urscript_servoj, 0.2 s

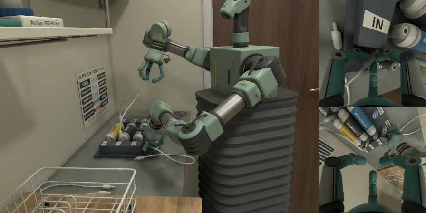R joints 115 43 -82 131 141 -119 41, 405 -169 333, 32 0 -95, 3 100 1, 33, tips 0 -24 133, 21 12 133, -21 12 132. L joints 60 16 -82 107 -150 80 -1, 441 -105 31, 18 -48 -86, 34 -79 51, 13, tips 0 14 131, 14 -7 131, -12 -6 130. Torso joints 442. Base. Camera 659 1049 552, -23 -93 -27, -96 26 -6
servoj([2.0037, 0.7477, -1.4306, 2.2781, 2.4601, -2.0683, 0.7088]) # right
rq_move(196) # right
set_thumb([0.000, -0.024, 0.133]) # right
set_index([0.021, 0.012, 0.133]) # right
set_middle([-0.021, 0.012, 0.132]) # right
servoj([1.0557, 0.2715, -1.4316, 1.8630, -2.6211, 1.3986, -0.0179]) # left
rq_move(231) # left
set_thumb([0.000, 0.014, 0.131]) # left
set_index([0.014, -0.007, 0.131]) # left
set_middle([-0.012, -0.006, 0.130]) # left
set_torso([0.442])
set_base([0.000, 0.000, 0.0000])

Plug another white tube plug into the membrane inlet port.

set_thumb([0.000, -0.025, 0.133]) # right
set_index([0.022, 0.013, 0.133]) # right
servoj([1.0724, 0.2720, -1.4259, 1.8762, -2.6121, 1.4139, -0.0142]) # left
rq_move(255) # left
set_thumb([0.000, 0.007, 0.126]) # left
set_index([0.002, 0.000, 0.122]) # left
set_middle([-0.001, -0.004, 0.123]) # left
set_base([0.000, 0.000, 0.0003])
